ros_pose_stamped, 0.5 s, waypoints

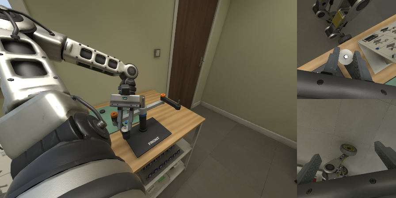R 100 -499 792, 0 0 -100, -87 -50 0, 110. L 177 353 1020, -35 -41 -84, -76 65 0, 28. Base. Head 55 30. Camera 92 74 1300, 50 71 -50, 82 -57 0
right_pose: {position: {x: 0.1005, y: -0.4994, z: 0.7920}, orientation: {x: 0.866, y: -0.500, z: 0.000, w: 0.001}}
right_gripper: {position: 0.1100}
left_pose: {position: {x: 0.1765, y: 0.3525, z: 1.0197}, orientation: {x: 0.400, y: -0.872, z: 0.118, w: 0.257}}
left_gripper: {position: 0.0281}
base: {forward: 0.0000, left: 0.0000, turn_left: 0.000}
head: {pan: 0.960, tilt: 0.522}

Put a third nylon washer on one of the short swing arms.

left_pose: {position: {x: 0.1771, y: 0.3533, z: 1.0066}, orientation: {x: 0.400, y: -0.872, z: 0.118, w: 0.256}}
left_gripper: {position: 0.0000}
base: {forward: 0.0001, left: 0.0000, turn_left: 0.000}
